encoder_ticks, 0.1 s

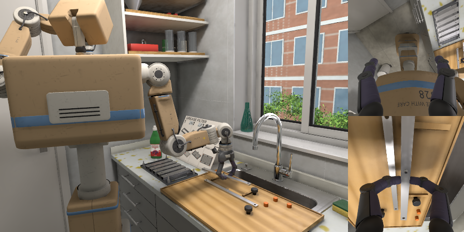R joints -7 5 70 100 36 -101 -37, 43 -599 59, -2 -5 -100, 37 -93 4, 12, tips 0 -16 129, 0 12 130. L joints 147 -6 -103 89 -70 57 -81, 284 14 504, 0 0 -100, 0 -100 0, 126, tips 0 75 146, 0 -74 147. Torso joints 660. Base. Camera -926 -156 552, 97 -19 -17, -20 -98 -4
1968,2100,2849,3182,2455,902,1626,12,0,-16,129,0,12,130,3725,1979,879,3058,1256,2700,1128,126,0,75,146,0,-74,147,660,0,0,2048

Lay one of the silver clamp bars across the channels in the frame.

1916,2095,2685,3253,2503,862,1753,0,0,-4,121,0,-7,118,3724,1977,879,3058,1257,2699,1129,126,0,75,146,0,-74,147,661,0,0,2048
